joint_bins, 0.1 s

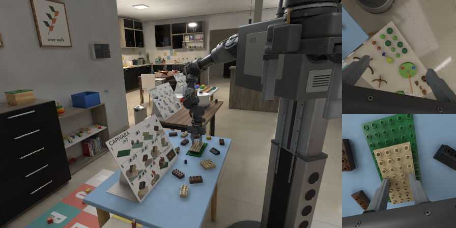R joints 44 66 -109 113 -34 -38 69, 231 -408 53, 0 0 -100, -78 63 0, 38. L joints -19 136 21 121 -60 33 147, 411 418 537, 0 0 -100, 0 100 0, 110. Torso joints 888. Base. Camera 690 667 619, -25 -92 -30, -96 27 -3

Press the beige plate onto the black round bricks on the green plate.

127 127 128 126 129 129 127 87 127 129 128 128 128 128 128 255 128 128 128 128
